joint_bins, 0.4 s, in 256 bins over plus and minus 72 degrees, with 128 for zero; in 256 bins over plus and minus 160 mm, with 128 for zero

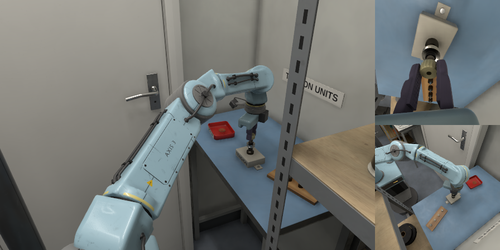R joints -53 72 -46 41 16 94 53, 603 456 105, -1 1 -100, 84 54 0, 23. Torso joints 525. Camera 126 -249 609, 28 83 -49, 94 -35 -5

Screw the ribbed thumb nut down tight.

123 130 109 135 144 132 202 0 127
